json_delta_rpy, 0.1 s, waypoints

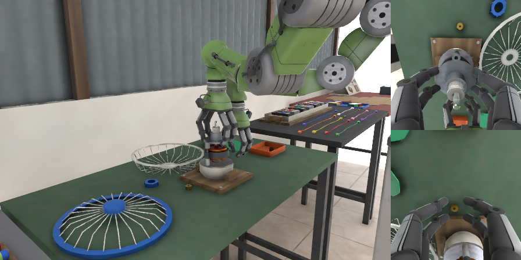R 430 -130 816, 0 0 -100, -100 0 0, 28, tips 18 -22 146, 18 22 147, -18 21 147, -18 -22 147. L 411 7 896, 0 0 -100, 100 -2 0, 59, tips 19 37 146, 18 -38 146, -18 -37 146, -18 37 146. Base. Camera -145 733 1143, 65 -73 -23, -75 -66 -1

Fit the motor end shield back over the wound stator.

{"right": {"position": {"x": 0.1, "y": -0.9, "z": 0.2}, "rotation": {"roll": 0.1, "pitch": 0.5, "yaw": 0.0}, "thumb": {"thumb_x": 0.0, "thumb_y": 0.3, "thumb_z": 0.0}, "index": {"index_x": 0.0, "index_y": 0.4, "index_z": 0.1}, "middle": {"middle_x": 0.0, "middle_y": 0.4, "middle_z": 0.1}, "ring": {"ring_x": 0.0, "ring_y": 0.3, "ring_z": -0.1}}, "left": {"position": {"x": 0.0, "y": 0.0, "z": -10.0}, "rotation": {"roll": -0.1, "pitch": -0.1, "yaw": 0.0}, "grip": 0.36, "thumb": {"thumb_x": -1.0, "thumb_y": -22.0, "thumb_z": -5.0}, "index": {"index_x": 2.0, "index_y": 32.0, "index_z": -9.0}, "middle": {"middle_x": 2.0, "middle_y": 32.0, "middle_z": -9.0}, "ring": {"ring_x": 2.0, "ring_y": -32.0, "ring_z": -9.0}}, "base": {"forward": 0.3, "left": -0.2, "turn_left": 0.0}}
